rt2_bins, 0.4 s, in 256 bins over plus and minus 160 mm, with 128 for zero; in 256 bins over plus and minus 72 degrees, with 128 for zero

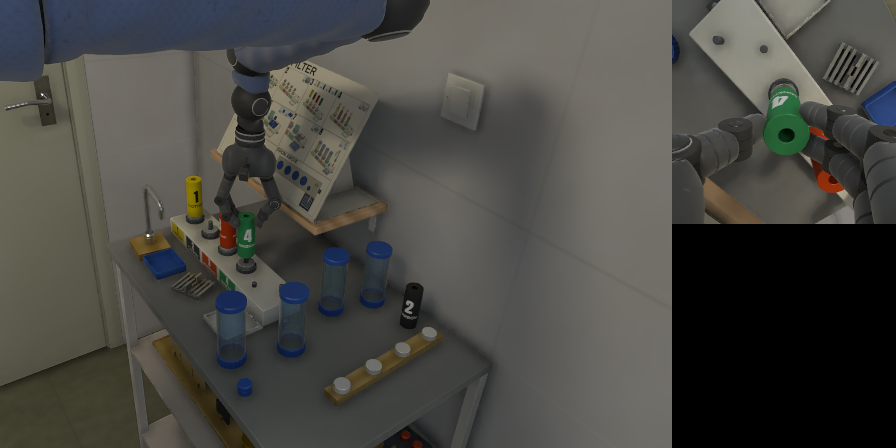R 818 -175 183, 0 3 -100, -31 95 2, 25, tips 0 -24 176, 15 21 178, -15 24 178. Base. Camera -124 -708 814, 81 28 -51, 37 -92 8

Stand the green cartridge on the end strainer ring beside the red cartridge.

0 128 128 112 127 128 128 238 128 125 130 128 131 129 128 131 129 128 128 128
